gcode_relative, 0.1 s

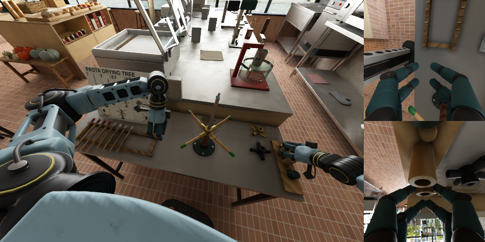R 555 -333 846, 65 24 -72, -34 94 0, 25, tips 18 -20 130, 19 21 131, -19 9 129, -19 -3 129. L 348 231 929, -32 -1 -95, 92 21 -31, 21, tips 19 19 131, 19 -18 131, -19 -19 131, -19 19 131. Base. Camera 124 28 1371, 58 24 -78, 37 -93 0

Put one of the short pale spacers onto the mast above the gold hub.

T1 G91 G1 X-0.1 Y0.1 Z3.1 A0.0 B0.0 C0.0 S9.3
T1 M100 (index) 0.0 -1.0 -0.7
T1 M100 (middle) 0.0 -0.9 -0.2
T2 G91 G1 X-2.2 Y13.0 Z-2.6 A-0.1 B-0.8 C-4.1 S20.9
